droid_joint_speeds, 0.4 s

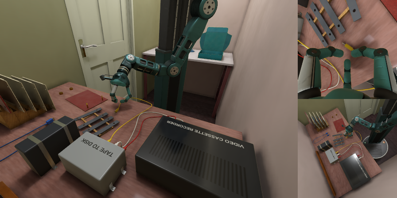R joints 111 18 92 55 -73 121, 43 -498 48, 27 -34 -90, -57 69 -43, 23, tips 0 -20 136, 17 10 136, -17 10 137. Torso joints 651. Base. Camera 640 -678 438, -72 46 -52, 53 85 1

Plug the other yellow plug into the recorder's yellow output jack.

[0.08, 0.01, -0.20, 0.28, 0.00, -0.29, 0.84, 0.000, 0.000, 0.000, 0.000, 0.000, 0.000, 0.000, 0.000, 0.000, 0.000, 0.000, 0.000, 0.000]
